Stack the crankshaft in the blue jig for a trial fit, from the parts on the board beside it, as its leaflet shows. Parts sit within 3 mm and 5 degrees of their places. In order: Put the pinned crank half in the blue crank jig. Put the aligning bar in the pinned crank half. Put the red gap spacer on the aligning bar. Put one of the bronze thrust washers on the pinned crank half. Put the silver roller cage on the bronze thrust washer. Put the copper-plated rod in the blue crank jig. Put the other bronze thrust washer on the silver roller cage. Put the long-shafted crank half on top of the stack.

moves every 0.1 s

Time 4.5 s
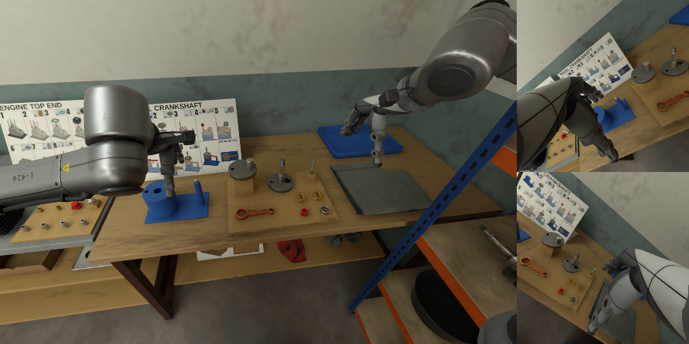C542 R559574354500600500482500598104t509490633i525612635m507613635r489613631e639545292 L450589346500600500518500402104t509510633i525388635m506387635r489387631e373565295

R499499499 L499499499
B500504500
B501516500
B502531500
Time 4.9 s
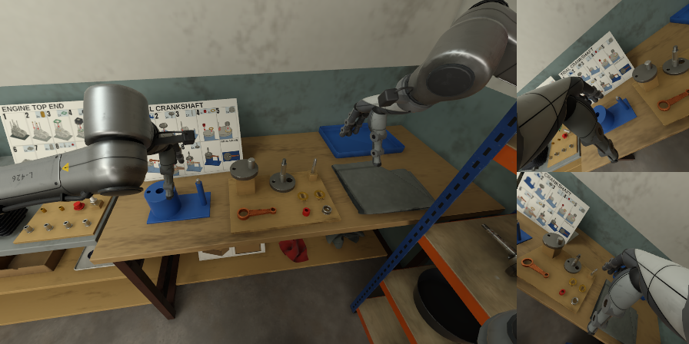C542 R558574354499600500482500598104t509490633i525612635m507613635r489613631e638545292 L449588346499600500518500402104t509510633i525388635m507387635r489387631e372565295

B503544500
B504553500
B504557500
B504556500
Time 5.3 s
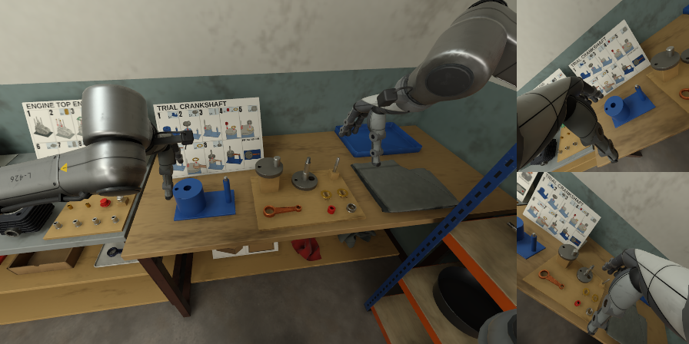C542 R559574354500600500482500598104t509490633i525612635m507613635r489613631e643545293 L450589346500600500518500402104t509510633i525388635m506387635r489387631e376565295

B504550500
B503540500
R503500499 B501527500
L503499499 B500512500
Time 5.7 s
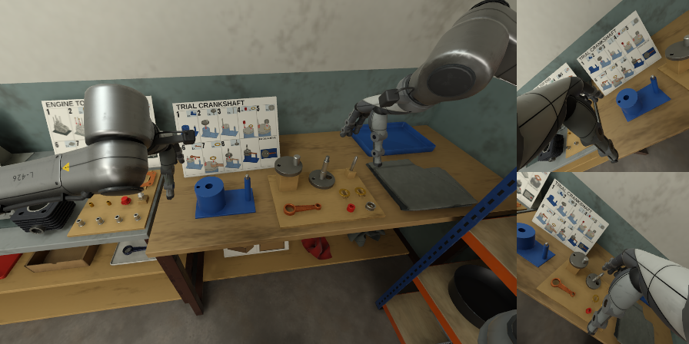C542 R559573354501600500482500598104t509490633i525612635m507613635r489613631e642545292 L451589346500600500518500402104t509510633i525388635m506387635r489387631e375565296

hold
hold
hold
hold
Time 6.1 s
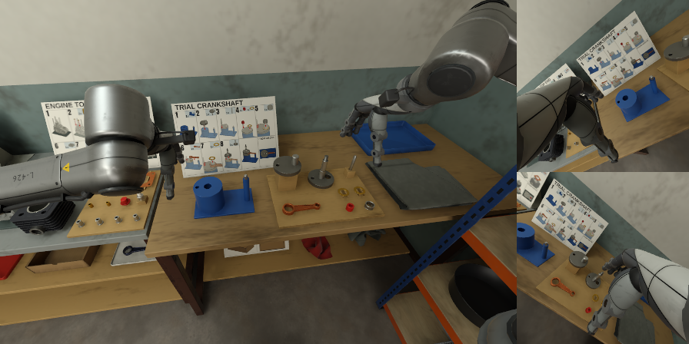C542 R559574354500600500482500598104t509490633i525612635m507613635r489613631e639545292 L450589346500600500518500402104t509510633i525388635m506387635r489387631e372565295

hold
hold
hold
hold
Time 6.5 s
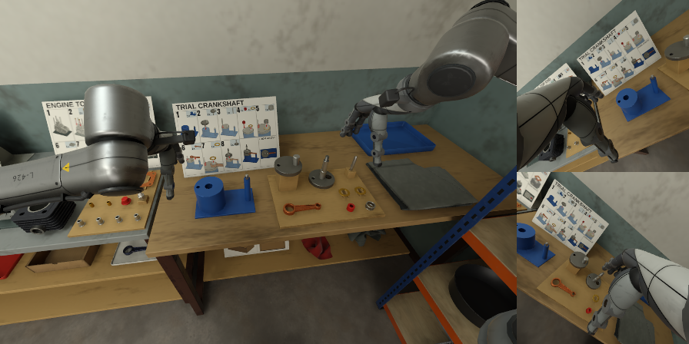C542 R559574354500600500482500598104t509490633i525612635m507613635r489613631e639545292 L450589346500600500518500402104t509510633i525388635m506387635r489387631e373565295

Rt500499500i500502499
Rt499492497i500511495m500506497r500503499
Rt498482491i500518490m500512492r500510495
Rt497476486i500523483m500520485r500519487
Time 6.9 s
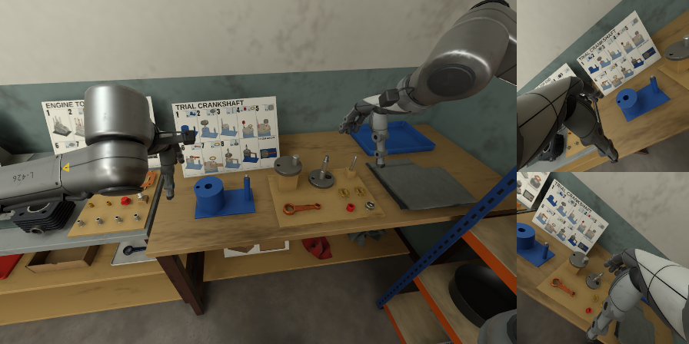C542 R559574354500600500482500598104t508483630i525622631m507618632r489617630e639545292 L450589346500600500518500402104t509510633i525388635m506387635r489387631e373565295

Rt498478485i500519484m500520484r500527479
Ri500510489m500518485r500518484
Ri500507492
Rt500497496m500506495r500504496
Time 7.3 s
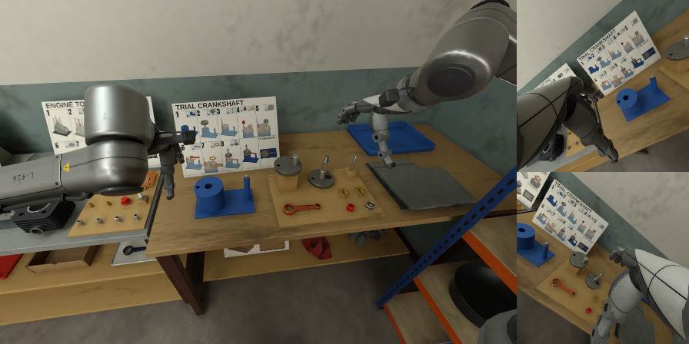C542 R559574354500600500482500598104t506461616i525640613m507641613r488641610e639545292 L450589346500600500518500402104t509510633i525388635m506387635r489387631e373565295

Rt500499498
hold
R499499499
R496501503500500501500
R491503509499500502500e494504512
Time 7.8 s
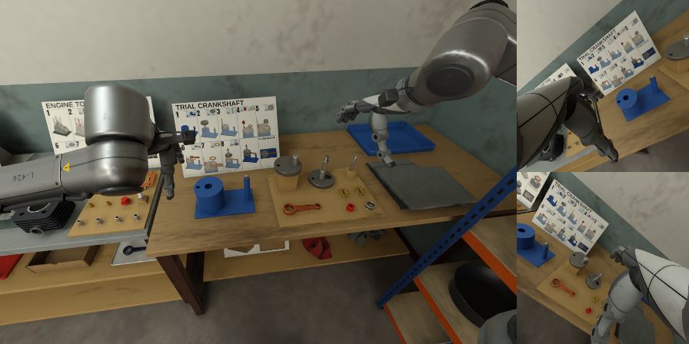C542 R558574355499600500482500598104t506461615i525642611m507643612r488643609e639545293 L450589346500600500518500402104t509510633i525388635m506387635r489387631e373565296

R485506516498501504500e491503517
R480509523498502505500e487502522
R475512528499501505500e482502527
R470514532499501504500e478499531
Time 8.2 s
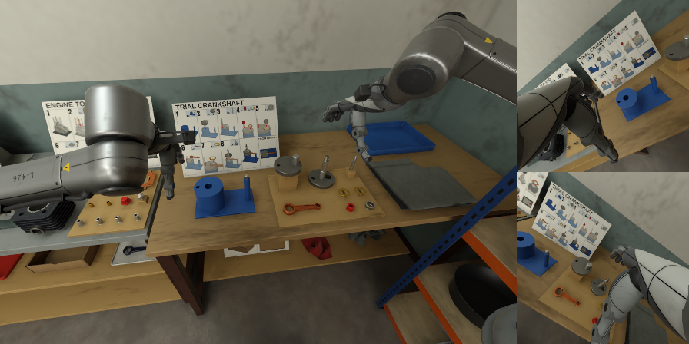C542 R550578365493600496483502599104t506461615i525642611m507643612r488643609e634546302 L450589346500600500518500402104t509510633i525388635m506387635r489387631e373565296

R467516534499502503500e474493533
R466516535e471491533
R468516535502502500500e469487531
R471515533503502498500e467483529
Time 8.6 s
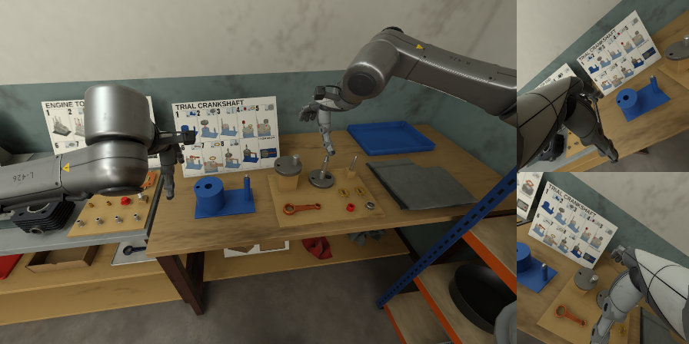C542 R538585378491599494485504599104t506461615i525642611m507643612r488643609e622542316 L450589346500600500518500402104t509510633i525388635m506387635r489387631e373565295

R476512531504502497500e468481525
R481508527505501496500e471481520
R487505523505501496500e475482515
R492502518505501496500e480485511
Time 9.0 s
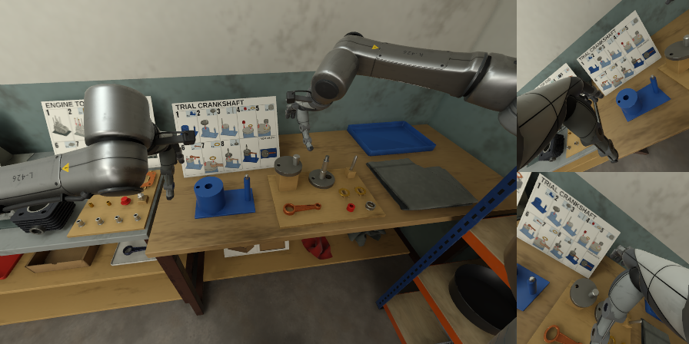C542 R529590393497600499487500599104t506461615i525642611m507643612r488643609e610533324 L450589346500600500518500402104t509510633i525388635m506387635r489387631e373565295

R496500512504501497500e485490508
R498500505e491496505
hold
R500499499
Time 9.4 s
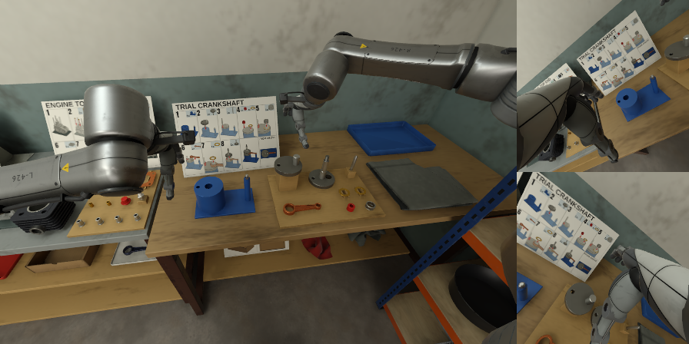C542 R528591396500600502488498599104t506461615i525642611m507643612r488643609e606530326 L450589346500600500518500402104t509510633i525388635m506387635r489387631e373565295

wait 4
R499498498
hold
R499498498
hold
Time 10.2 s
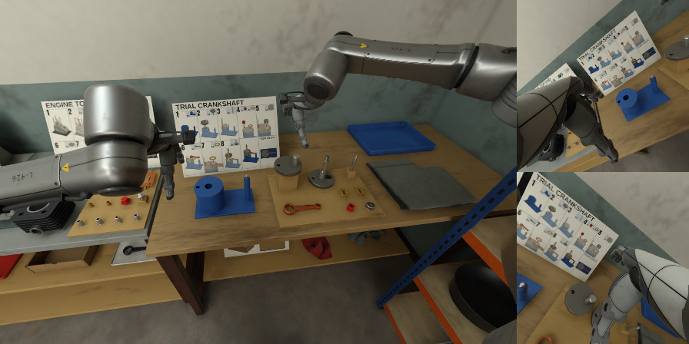C542 R528591396500600503488497599104t506461615i525642611m507643612r488643609e607530326 L450589346500600500518500402104t509510633i525388635m506387635r489387631e373565295

hold
R500506501t500501501i500499502m500498502r500498502 L491497497500502500500e488490490
R500516504t500505503i500495505m500495505r500494505 L481494495500505500500e476480478
R498528507t501507507i500492508m500492508r500491508 L467491492500508500500e468481465
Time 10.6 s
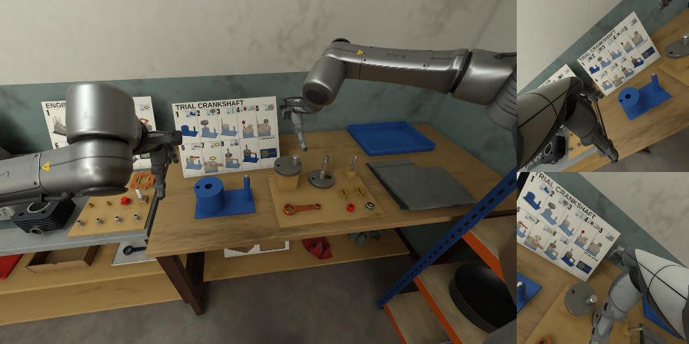C542 R528596398500600502488498599104t506464617i525640615m507640615r489640612e606532326 L445588345499600500513500401104t509510633i525388635m507387635r489387631e368561291

R497537510t501510509i500489509m500490509r500489509 L456488490500510500500e464489454
R497542512500501500500t501512508i500489509m500489509r500489509 L450487488500512499500e463494445
R498540511t501511506i500489509m500489509r500489509 L448486488500512499500
R500532507t501510504i500489508m500489508r500489508 L450486489500512500500
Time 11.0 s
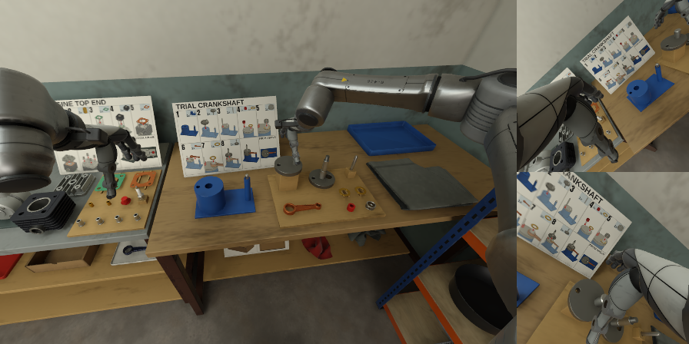C542 R527613403500600502489498599104t507477626i525627626m507627627r489626623e603540330 L424582340500600500496500400104t509510633i525388635m506387635r489387631e353555268

R501521503i500495504m500495504r500496503 L454486490501511500500
R501510500i500495503m500495503r500496503 L464489491501508500500
Rt500502500i500497502m500497502r500498502 L476492493500505500500
R500500499t499494497m500497501 L488496497500503500500
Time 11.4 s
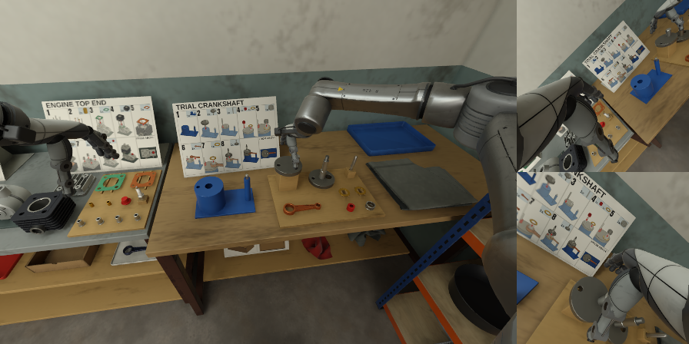C542 R527617404500600502489498599104t508482629i525620630m507620631r489621627e602543332 L410578338500600501484500401104t509510633i525388635m506387635r489387631e346548250

Rt499508503i500490504m500494502
Rt500501500i500499500m500499500
R501499499t500501500
Rt500498499
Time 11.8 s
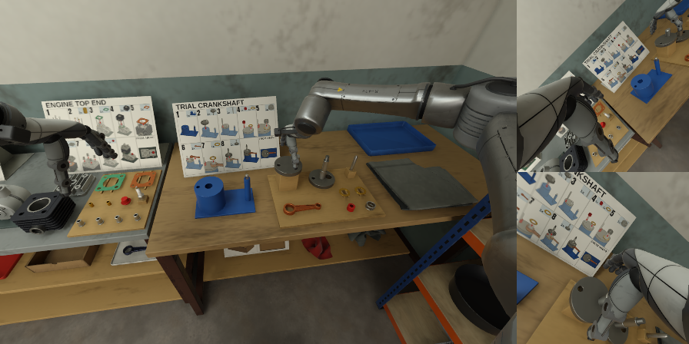C542 R527617404500600502489498599104t508483629i525618631m507618632r489620628e602544331 L410578338500600501484501401104t509510633i525388635m506387635r489387631e346548248

Ri500502500m500501500
Rt500501501 L501499498
R501499499 L501499497
hold
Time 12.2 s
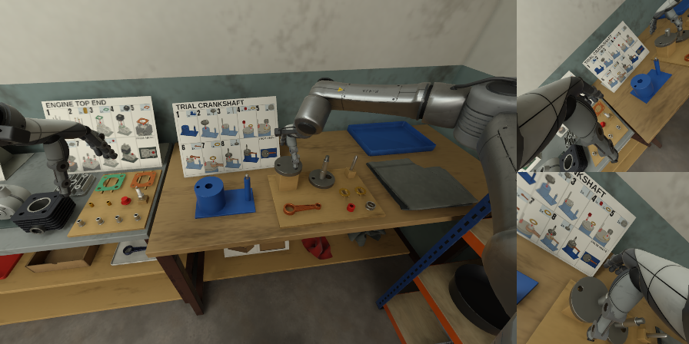C542 R527617404500600502489498599104t508483629i525619631m507619632r489620628e602544331 L410578338500600501484501401104t509510633i525388635m506387635r489387631e346548248

hold
hold
R501507500501499500500
R501516501501498500500
R501523501
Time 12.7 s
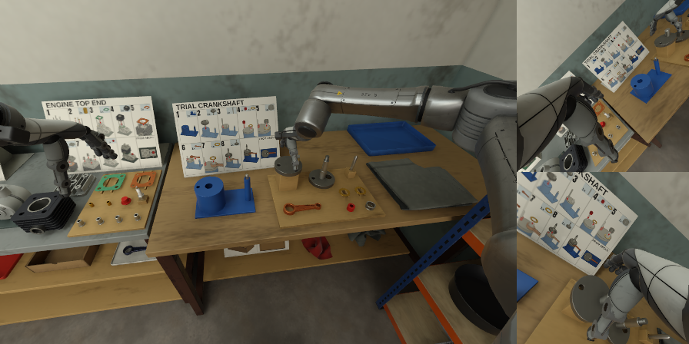C542 R527621404500600503487497599104t508483630i525619631m507619632r489620628e602545332 L410578338500600501484501401104t509510633i525388635m506387635r489387631e346548248

R500525501
R501521499
R501514498
R500507498
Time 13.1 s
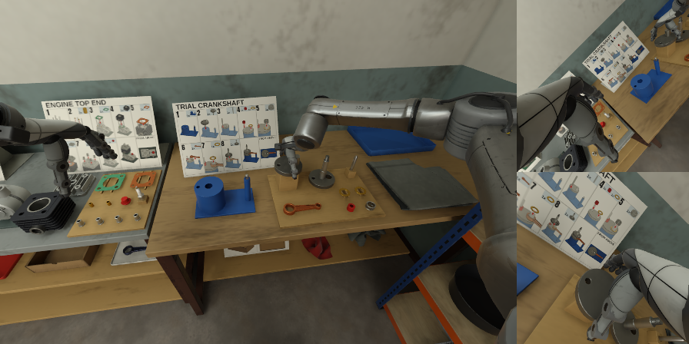C542 R527630404500600503487497599104t508483630i525619631m507619632r489620628e600550332 L410578337500600501484501401104t509510633i525388635m506387635r489387631e346547248

hold
hold
hold
R501499499t500504502i500495503m500497502r500495502
Rt501505503i500494503m500495503r500494503
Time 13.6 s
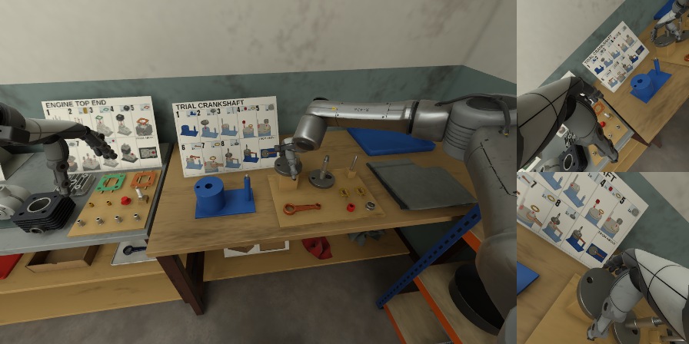C542 R527630404500600503487497599104t508485630i525617633m507618633r489618629e600551333 L410578338500600501484501401104t509510633i525388635m506387635r489387631e346547248

Rt501505503i500493503m500495503r500494503
Rt501505502i500493502m500495502r500495502
Rt501506502m500495501r500495501
Rt501505501i500496500m500495500r500495500
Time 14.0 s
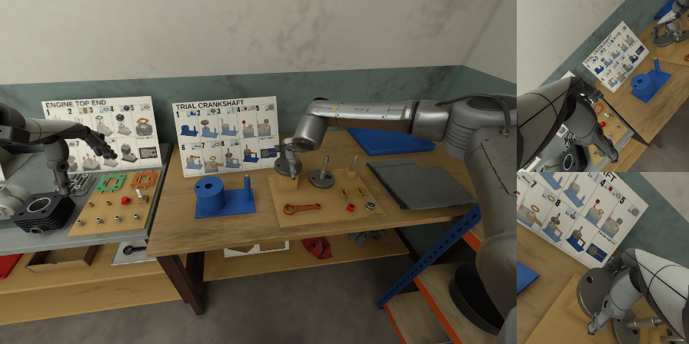C542 R527630404500600503487497599104t509490633i525610635m506611635r489611632e600551333 L410578338500600501484501401104t509510633i525388635m506387635r489387631e346547248

Rt500499500i500499500m500495500r500495500
Rm500495500r500496500
Rt500507502i500495502m500498501r500496500
Rt500525504i499485503m500494501
Rt501540503i499477503m500488501r500498500
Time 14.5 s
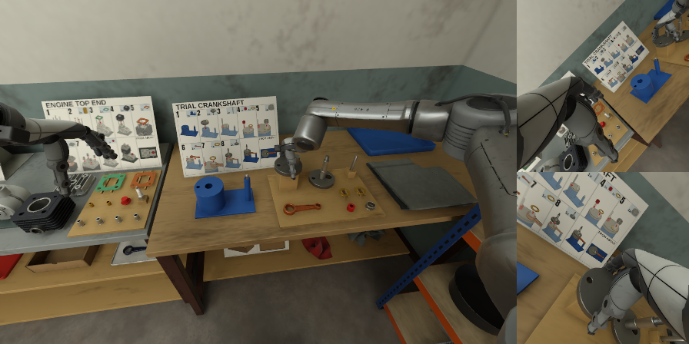C542 R527630404500600503487497599101t509491633i525609636m506609636r489605631e600551333 L410578337500600501484501401104t509510633i525388635m506387635r489387631e346547248

Rt501543502i499475502m500486500
Rt501543502i498473502m500484500r500493501
Rt500542502
Rt500542502
Rt500543502
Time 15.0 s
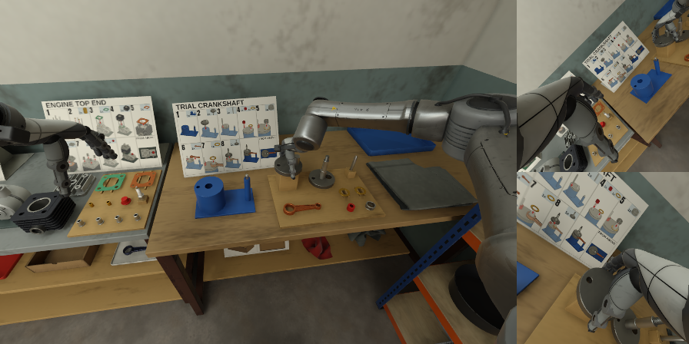C542 R527630404500600503487497599098t509493634i525607636m507608636r489604632e600551333 L410578338500600501484501401104t509510633i525388635m506387635r489387631e346548248

Rt500543502
Rt500543502
Rt500543502
Rt500543502
Rt500543502
R500500500t500543502
Rt500543502
Rt500543502
Rt500543502
Rt500543502r501495500
Rt500521503m500493500r500492500
Rt502510500m500484500r500485500
hold
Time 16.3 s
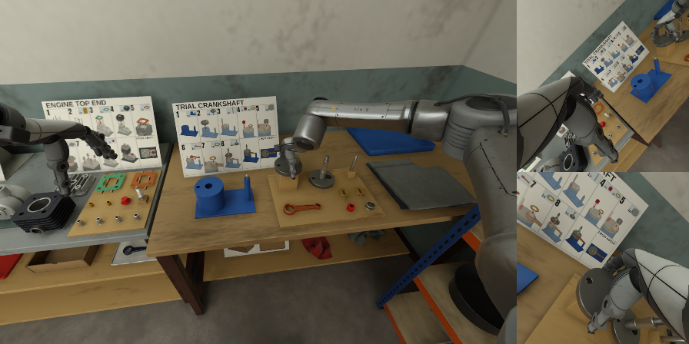C542 R527630405500600503487497599099t509490633i525604636m506606636r488601632e600551333 L410578338500600501484501401104t509510633i525388635m506387635r489387631e346548248

Rt502514501i498479501m500487500r500489501
Ri499483501r501493501
Rt503517502
Rt503518502
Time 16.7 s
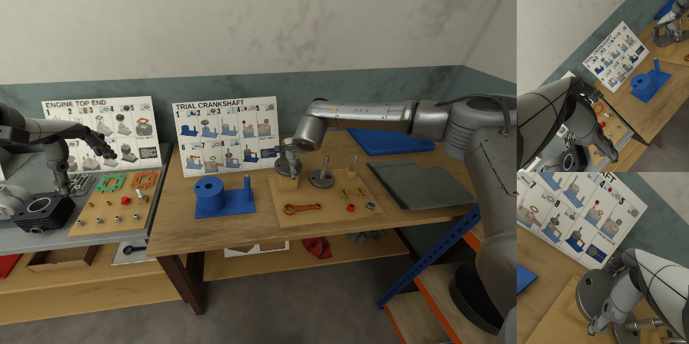C542 R527630405500600504487496599097t509489632i525602636m506604636r489599632e600551333 L410578337500600501484501401104t509510633i525388635m506387635r489387631e346547248

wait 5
R501499497
hold
hold
R501495498499500500500
R501490498
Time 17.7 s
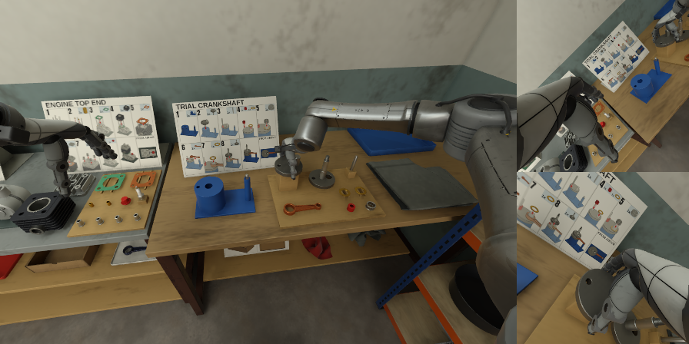C542 R527630404500600504487496599097t509490632i526603636m507604636r489599632e601550332 L410578337500600500484500401104t509510633i525388635m506387635r489387631e346547248

R501487499500500500500
R500484499 L500498498500500500500
R499485498 L500498497
hold
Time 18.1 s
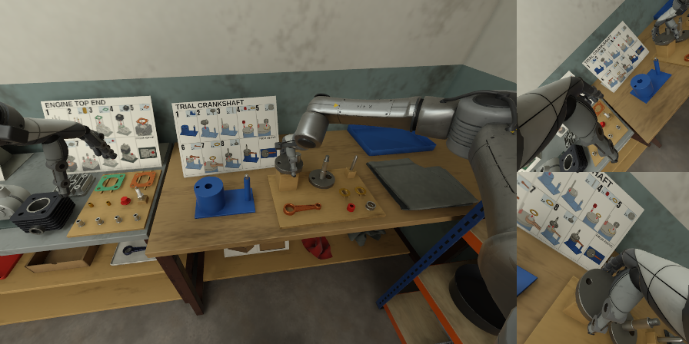C542 R527627404499600505487495599097t509490632i526603636m507604636r489599632e601549332 L410578337500600500484500401104t509510633i525388635m506387635r489387631e346547247

R500490499
hold
hold
R500488498
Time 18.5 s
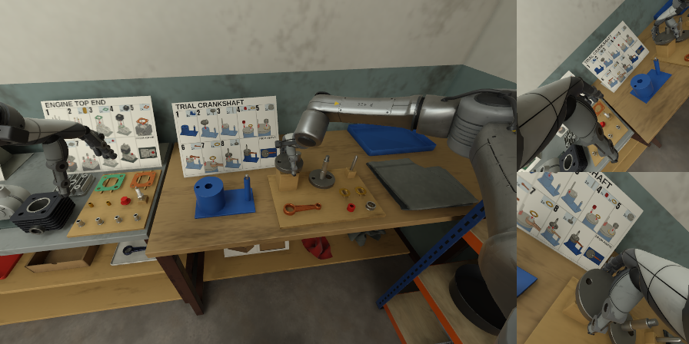C542 R527626404499600504487496599097t509490632i526603636m507604636r489599632e601548331 L410578337500600500484500401104t509510633i525388635m506387635r489387631e346547247

R500479498
R500467498
R499458498
R496452497
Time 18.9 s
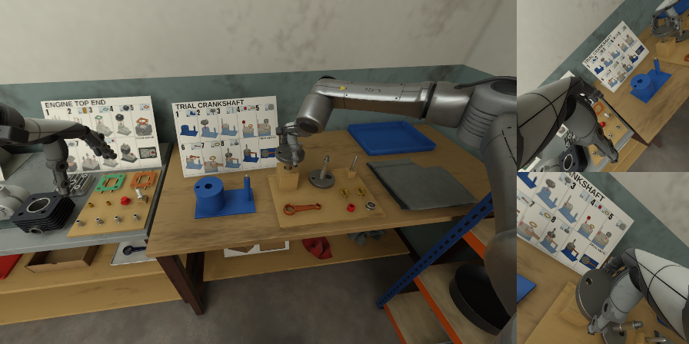C542 R527613404499600505487495599097t509490632i526603636m507604636r489599632e602543330 L410578337500600500484500401104t509510633i525388635m506387635r489387631e346547247

R490451495
R476461491
R462474487
R454485484500500499500
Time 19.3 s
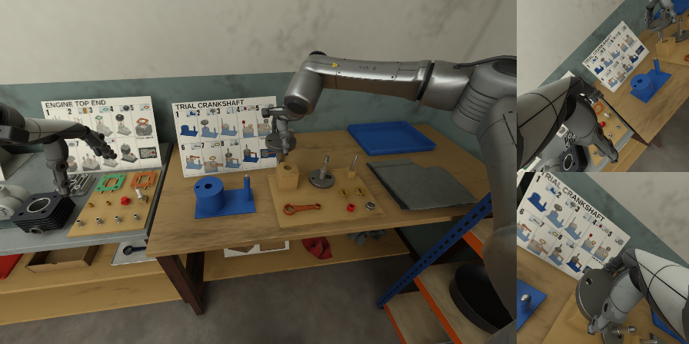C542 R515601401499600504487495599097t509490632i525603636m507604636r489599632e598536332 L410578337500600500484500401104t509510633i525388635m506387635r489387631e345547248

R452487484
R453488483
R454488483501500499500
R454490483
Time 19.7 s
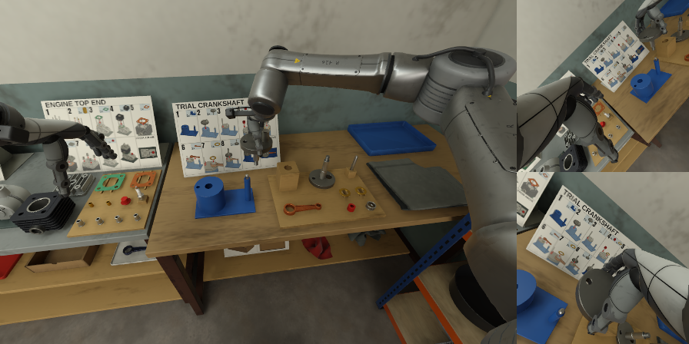C542 R495598395500600505487495599097t509490632i526603636m507604636r489599632e583534338 L410578337500600500484500401104t509510633i525388635m506387635r489387631e346547247

R454493483
R454498483
R455502484
R455505484
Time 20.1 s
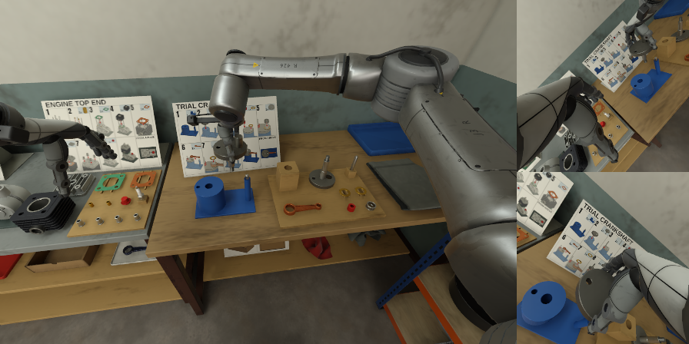C542 R475600388501600505487495599097t509490632i526603636m507604636r489599632e565535342 L410578337500600500484500401104t509510633i525388635m506387635r489387631e346547248

R457506484501500499500
R460506484
R466505486
R478506491
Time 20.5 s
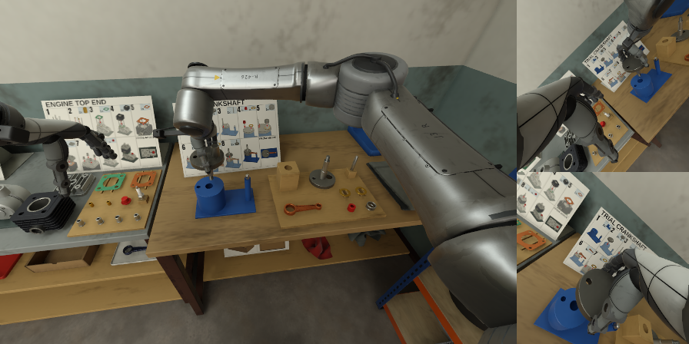C542 R458604383502600505487495599097t509490632i526603636m507604636r489599632e548537343 L410578337500600500484500401104t509510633i525388635m506387635r489387631e347547248

R490507495
R499503498
hold
hold
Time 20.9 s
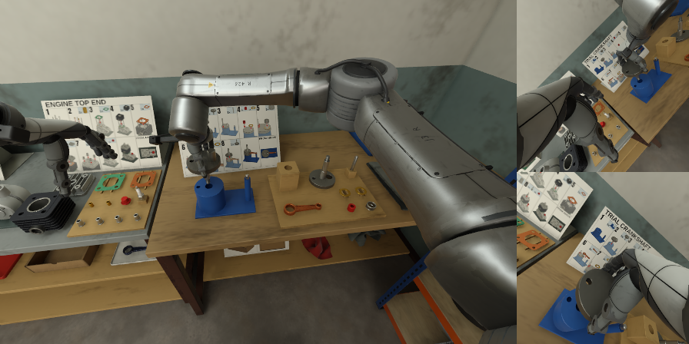C542 R457607383501600506487495599097t509490632i526603636m507604636r489599633e545539343 L410578337500600500484500401104t509510633i525388635m506387635r489387631e346547248

hold
hold
hold
hold
R503494499
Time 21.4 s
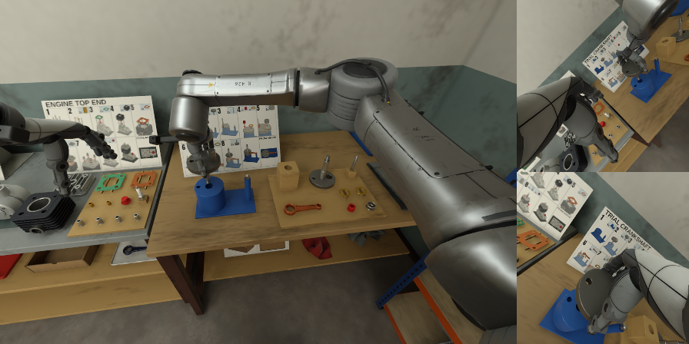C542 R457607383501600506487494599097t509490632i526603636m507604636r489599633e545539343 L410578337500600500484500401104t509510633i525388635m506387635r489387631e346547248

hold
hold
hold
R501499497500501500500
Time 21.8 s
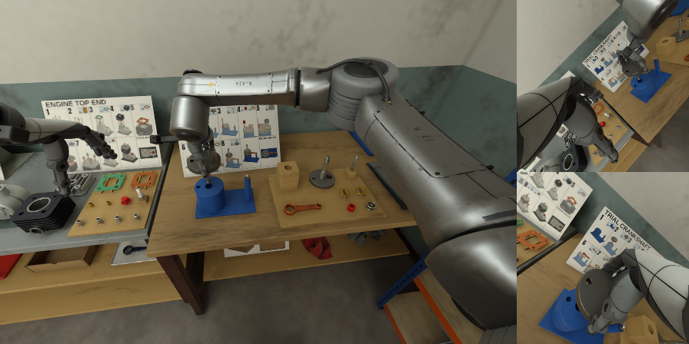C542 R457607383501600506487495599097t509490632i526603636m507604636r489599633e545539343 L410578337500600500484500401104t509510633i525388635m506387635r489387631e346547248

R501503496
R501507496
R501508498
R502511498
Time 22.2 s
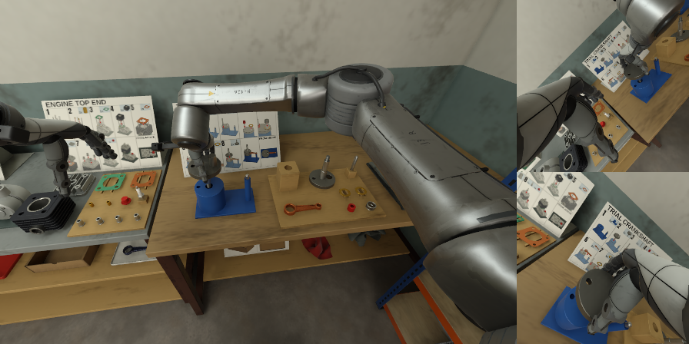C542 R457613382501600506488495599097t509490632i526603636m507604636r489599633e545542343 L410578337500600500484500401104t509510633i525388635m506387635r489387631e346547248

R502513499
R501515498
R501516498
R501516498
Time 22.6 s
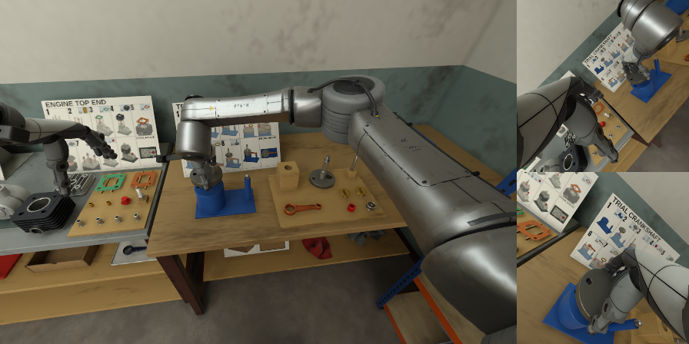C542 R457620382501600506488495599097t509490632i526603636m507604636r489599633e544546343 L410578337500600500484500401104t509510633i525388635m506387635r489387631e346547248

R502515498
R502514498
R501513498
R501510498
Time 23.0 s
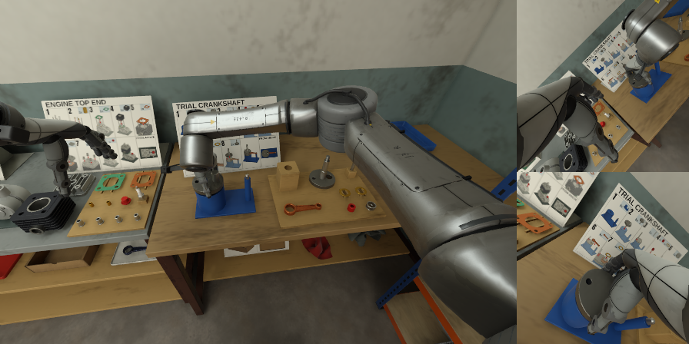C542 R457629382501600506488495599097t509490632i526603636m507604636r489599633e542551343 L410578337500600500484500401104t509510633i525388635m506387635r489387631e346547248

R501506498
hold
R502497498
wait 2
R501500499t501508501i499491501m500494500r500496500
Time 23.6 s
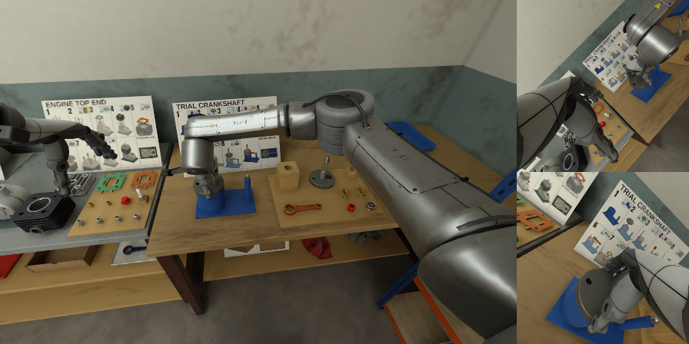C542 R457631382501600506488495599097t509490632i526603636m507604636r489599632e542553343 L410578337500600500484500401104t509510633i525388635m506387635r489387631e346547248

Rt500499500i500499500m500499500r500499500
Ri500501500m500501500r500501500
Rt500499500
Ri500500501m500501500r500501500
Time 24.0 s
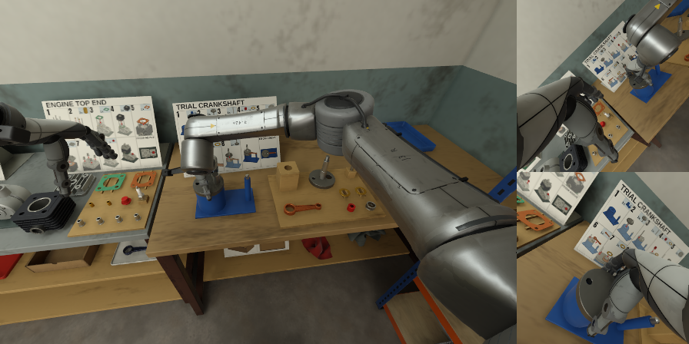C542 R457632383501600505488495599102t508487632i526605636m507606636r488601632e542553343 L410578338500600500484500401104t509510633i525388635m506387635r489387631e346548248

Rt500500501i500501500m500501500r500501500
Rt500497499i500504499m500506500r500505500
R502500499t499496498i499510497m500510498r500514498
Rt499493496i499514494m500512496r500517496
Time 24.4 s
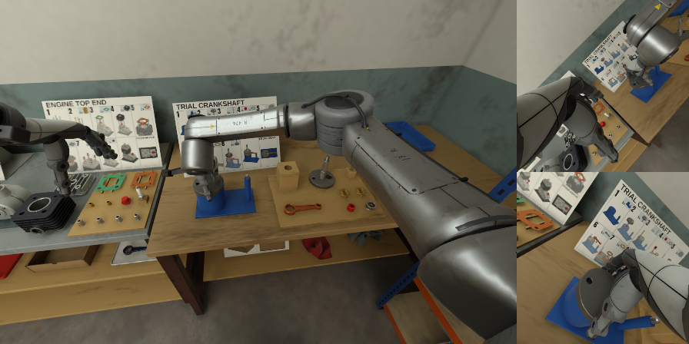C542 R457632382501600506488495599104t508484630i525613634m507614635r488610632e542553343 L410578338500600500484500401104t509510633i525388635m506387635r489387631e346548248

Rt499493496i499514493m500512494r500516494
Rt500496497i500508495m500508495r500510495
Rr500506496
R501494499i500501499
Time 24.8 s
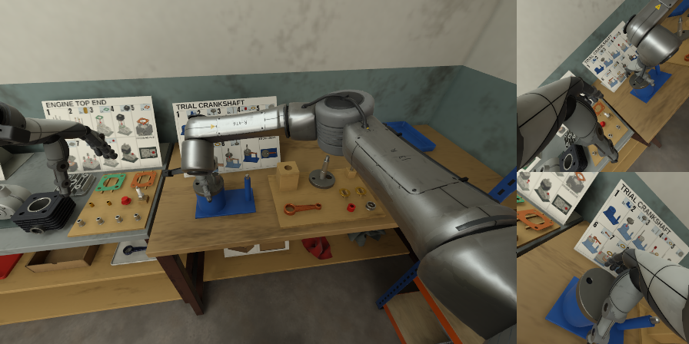C542 R457632382501600506488495599104t508479627i525623629m507623629r488624625e542553343 L410578338500600500484500401104t509510633i525388635m506387635r489387631e346547248

R501487499
R501477499499500501500
R501468499497500501500
R502467500496500501500
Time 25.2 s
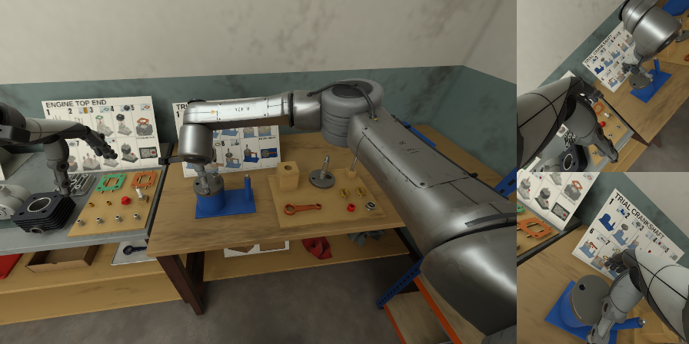C542 R457621382500600503488497599104t508479627i525623628m507623629r488624625e543548344 L410578338500600500484500401104t509510633i525388635m506387635r489387631e346547248

R502472500497500501500
R501483500
R500492499499500500500
R501497499
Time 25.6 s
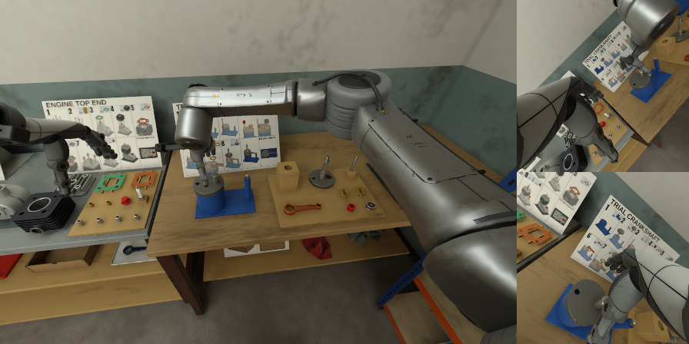C542 R457615382500600501488499599104t508479627i525623628m507623629r488624625e545544344 L410578338500600500484500401104t509510633i525388635m506387635r489387631e346547248

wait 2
Rm500499500
Rt500502502i497497502m499483502r500491502
Rt500506504i494493504m498446489r499462501
Rt501511506i493490506m499430464r500426474
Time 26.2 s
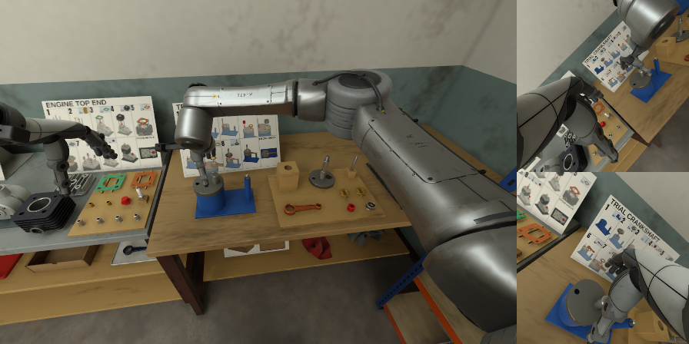C542 R457615382500600501488499599104t508480628i522621630m506602630r488611627e545544344 L410578338500600500484500401104t509510633i525388635m506387635r489387631e346547248

Rt501510505i494492504m501447455r501433452
Rm502476466r502461449
Rt500502501m501494486r502490470
Rm500498493
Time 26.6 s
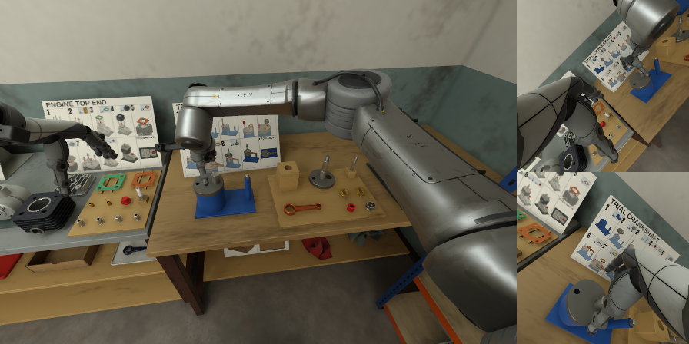C542 R457615382500600501488499599074t509490633i516613634m507548585r489544575e545544344 L410578338500600500484500401104t509510633i525388635m506387635r489387631e346547248

Rm500499495r500500496
R506499500t500505501i500492502
R514499503t501508501i500488502
R526500506t501510501i500487501
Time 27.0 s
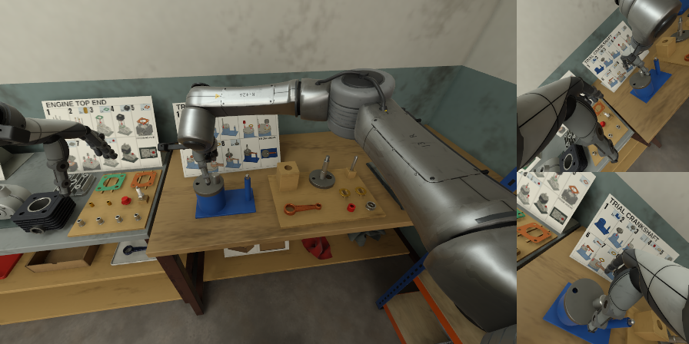C542 R458615383500600501488499599069t509492634i516608635m507547580r489544572e547544344 L410578338500600500484500401104t509510633i525388635m506387635r489387631e346547248

R539500509500501500500t502510500i500489500
R548500511500502500500t501509500i500491500
R553501512499502500500t501509500i500491500
R553502513499502500500t501509500i500490500
